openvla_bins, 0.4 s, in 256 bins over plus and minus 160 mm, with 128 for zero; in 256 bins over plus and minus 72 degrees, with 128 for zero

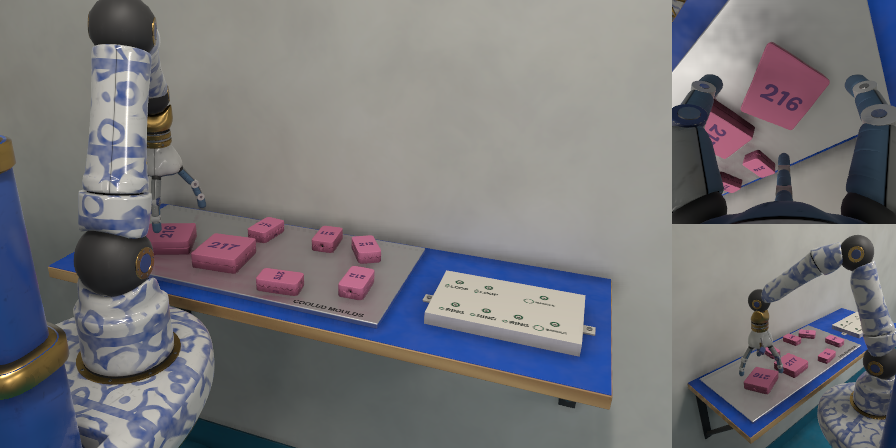R -367 -30 1326, 0 90 44, -2 -44 90, 142, tips 0 -80 146, 69 40 146, -69 40 147. Base. Camera 584, 0 -92 -40

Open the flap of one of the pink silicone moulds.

127 140 134 128 127 128 255 128 128 128 128 128 128 128 128 128 128 128 128
